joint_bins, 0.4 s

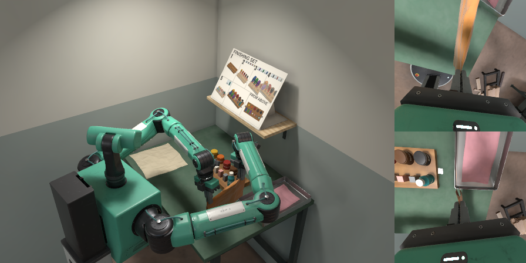R joints 97 32 -85 90 -85 100 -124, 625 -149 189, -1 -3 -100, 5 -100 3, 3. L joints 105 2 -89 105 102 -78 105, 400 -159 188, 1 -17 -98, 3 -98 18, 3. Torso joints 542. Base. Camera -443 -1019 1321, 56 63 -54, 74 -67 -1

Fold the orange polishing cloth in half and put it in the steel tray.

129 129 128 131 128 128 129 13 129 127 128 129 128 128 130 13 128 196 151 103
